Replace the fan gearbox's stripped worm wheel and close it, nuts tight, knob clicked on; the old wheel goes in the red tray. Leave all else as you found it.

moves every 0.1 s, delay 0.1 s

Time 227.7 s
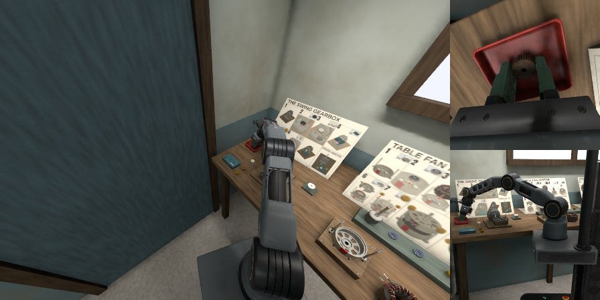C543 R548662435484594530588500548031e542591340

hold
hold
hold
hold
R500489500
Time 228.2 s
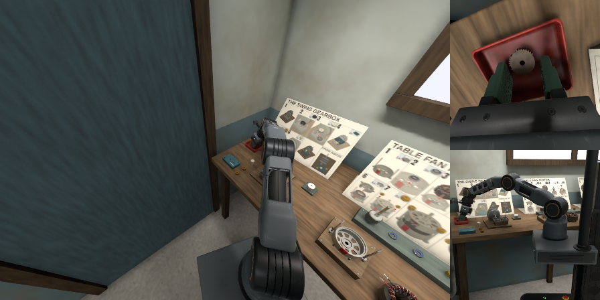C543 R548662435484594530588500548042e542591340

R500478499500500500504
R501469498
R504466494499501500500
R511464484498503499500
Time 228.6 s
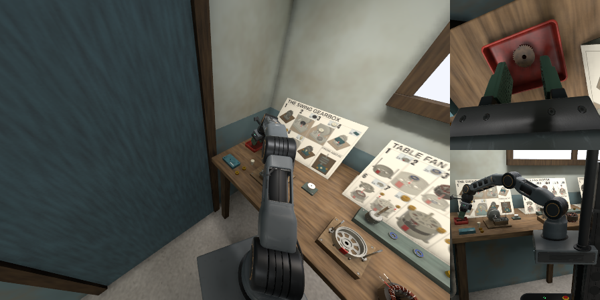C543 R548654434484594531588499548044e542588338

R519464472498504498500
R524470464498505497500
R527477459498507497500
R529484457498508496500
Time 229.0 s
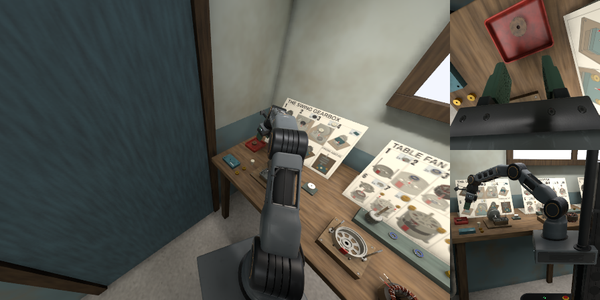C543 R555640424488595529590498543046e543573329

R531487455498508496500
R531491454499508496500
R532494454499508495500
R532497454499508495500
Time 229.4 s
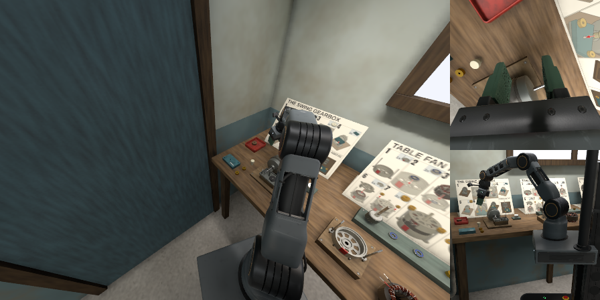C543 R568634405496596529594494533046e545560315

R532499454498508496500
R531502454497508497500
R531505454496508498500
R530508454495508499500
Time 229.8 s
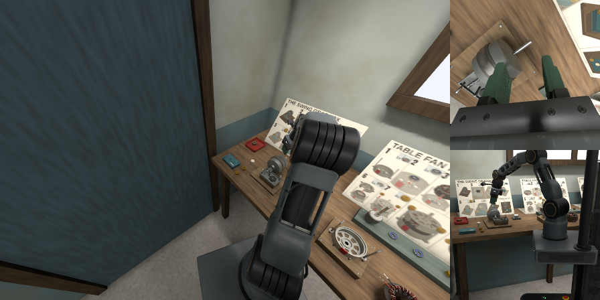C543 R581633386505596527597489522046e546552302

R530511454493507501500
R529515454491507503500
R528521456489507504500
R524528460488506505500
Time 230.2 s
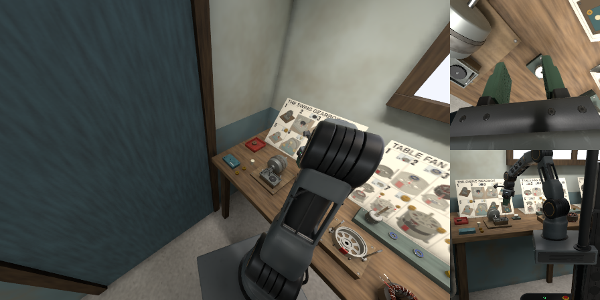C543 R594637367506598517599491512046e548550296

R520532467488505505500
R513530479492503503500
R506524490496502501500
R501514496498501500500
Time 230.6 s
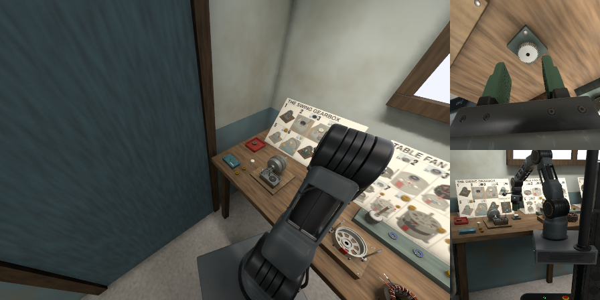C543 R602650353501600502600499505046e556554298

hold
hold
hold
R501507500
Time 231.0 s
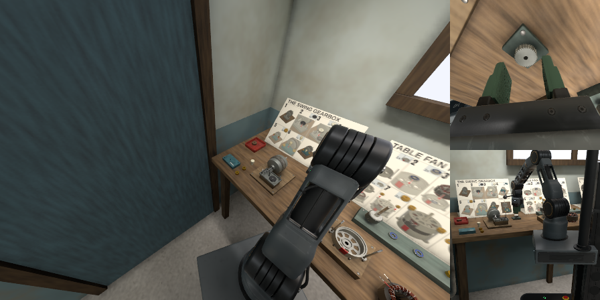C543 R603653352501600501600499505046e557555300

R502514500
R502517499
R501514500
R500508500
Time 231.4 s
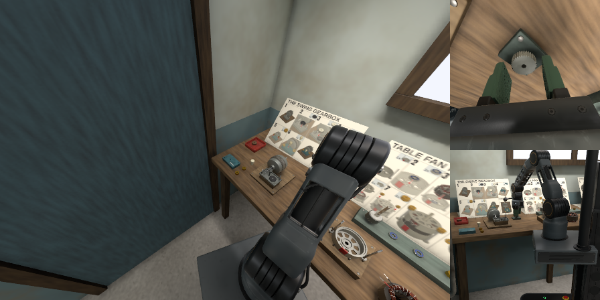C543 R603658352501600500600499505046e559557301

hold
hold
R500500500500500501460
R500500500500500501460
R500500500500500500460
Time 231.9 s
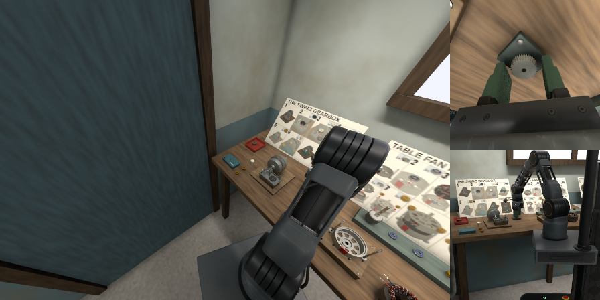C543 R604660352500600501600500505046e560557302

hold
R500500500500500500464
hold
hold
